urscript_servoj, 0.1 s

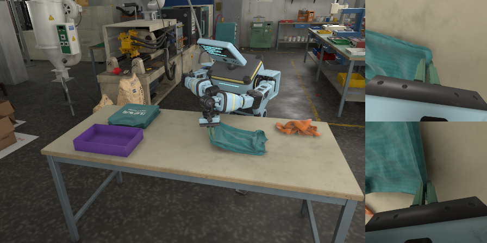R joints 131 -4 -92 70 101 -80 49, 519 126 71, -2 18 -98, 42 -89 -17, 7. L joints 124 14 -79 47 73 -102 57, 687 198 70, 2 18 -98, 42 -89 -16, 7. Torso joints 299. Base. Camera 1781 925 788, -68 -59 -43, -64 77 -3
servoj([2.2848, -0.0703, -1.6093, 1.2232, 1.7683, -1.3997, 0.8524]) # right
rq_move(240) # right
servoj([2.1582, 0.2390, -1.3831, 0.8273, 1.2751, -1.7863, 0.9867]) # left
rq_move(240) # left
set_torso([0.299])
set_base([0.000, 0.000, 0.0000])

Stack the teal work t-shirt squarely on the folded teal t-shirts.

servoj([2.3479, -0.0643, -1.6041, 1.2480, 1.7814, -1.4203, 0.8647]) # right
rq_move(244) # right
servoj([2.1907, 0.2726, -1.3602, 0.8985, 1.2792, -1.8031, 1.0241]) # left
rq_move(246) # left
set_base([0.000, 0.000, 0.0002])
